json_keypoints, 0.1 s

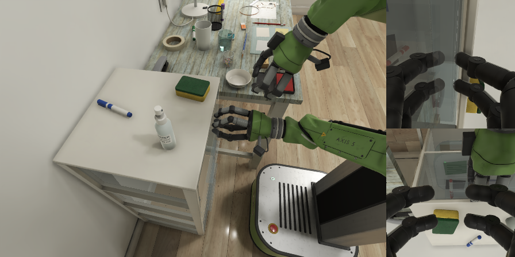R 362 -79 289, 41 0 -91, 0 100 0, 30, tips 18 -23 130, 18 23 131, -18 23 130, -18 -23 130. L 459 -11 190, 100 0 -8, 8 0 100, 10, tips 18 11 143, 18 -15 145, -18 -14 145, -18 11 144. Camera 423 334 656, 18 -55 -82, -97 -22 -7
{"right": {"points": [312.5, -79.3, 398.8, 361.8, -104.2, 289.3, 361.8, -54.0, 289.5], "thumb": [18.4, -23.4, 130.4], "index": [18.4, 22.9, 130.6], "middle": [-18.4, 22.5, 130.2], "ring": [-18.4, -22.7, 130.2]}, "left": {"points": [339.0, -10.9, 199.1, 459.8, -11.1, 204.6, 457.5, -11.1, 174.9], "thumb": [18.4, 11.2, 143.4], "index": [18.4, -14.5, 144.8], "middle": [-18.4, -14.5, 144.8], "ring": [-18.4, 11.4, 143.8]}}

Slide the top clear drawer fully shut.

{"right": {"points": [312.6, -79.3, 398.6, 361.9, -104.3, 289.1, 362.0, -53.8, 289.3], "thumb": [18.4, -23.9, 130.6], "index": [18.4, 22.9, 130.9], "middle": [-18.4, 22.1, 130.2], "ring": [-18.4, -22.3, 130.2]}, "left": {"points": [347.7, -11.6, 203.3, 468.1, -11.8, 201.1, 466.1, -11.8, 181.2], "thumb": [18.4, -3.4, 137.4], "index": [18.4, 14.7, 128.1], "middle": [-18.4, 14.8, 128.1], "ring": [-18.4, -8.1, 136.5]}}
